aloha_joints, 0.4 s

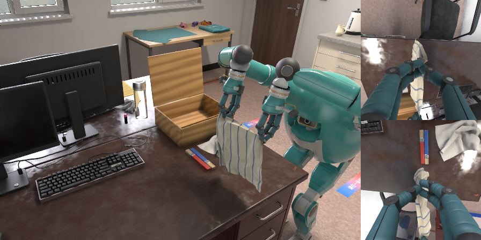R joints 141 52 -72 78 99 -103 -121, 583 -85 284, 22 0 -98, -98 -1 -22, 0, tips 0 -6 145, 12 5 147, -12 3 146. L joints 145 56 -78 81 -77 99 58, 584 106 288, 23 0 -97, 97 1 23, 0, tips 0 5 145, 12 -5 146, -12 -3 146. Torso joints 323. Base. Camera 1256 599 810, -48 -72 -51, -83 55 1
[2.524, 0.978, -1.367, 1.407, -1.346, 1.730, 1.013, 0.00, 0.000, 0.005, 0.145, 0.012, -0.005, 0.146, -0.012, -0.003, 0.146, 2.460, 0.903, -1.254, 1.368, 1.733, -1.797, -2.117, 0.00, 0.000, -0.006, 0.145, 0.012, 0.005, 0.147, -0.012, 0.003, 0.146, 0.323, 0.000, 0.000, 0.000]

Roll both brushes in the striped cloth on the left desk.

[2.451, 1.004, -1.370, 1.506, -1.314, 1.698, 1.071, 0.00, 0.000, -0.023, 0.127, 0.012, 0.017, 0.134, -0.012, 0.018, 0.134, 2.394, 0.928, -1.271, 1.469, 1.772, -1.766, -2.054, 0.00, 0.000, 0.022, 0.127, 0.012, -0.018, 0.134, -0.012, -0.019, 0.134, 0.323, 0.000, 0.000, 0.000]
